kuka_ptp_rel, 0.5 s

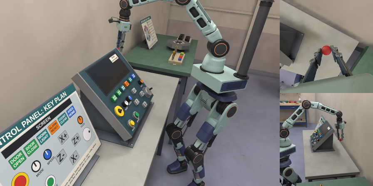R joints 24 39 -23 74 15 63 -49, 511 -385 1059, 8 -9 -99, 2 -100 9, 36. Torso joints 391. Base. Camera 991 962 1480, -39 -79 -47, -91 40 9

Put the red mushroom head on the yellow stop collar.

PTP_REL {A1 -7.23, A2 -11.58, A3 6.53, A4 2.03, A5 -9.81, A6 5.32, A7 -20.68}
GRIP(27.9)
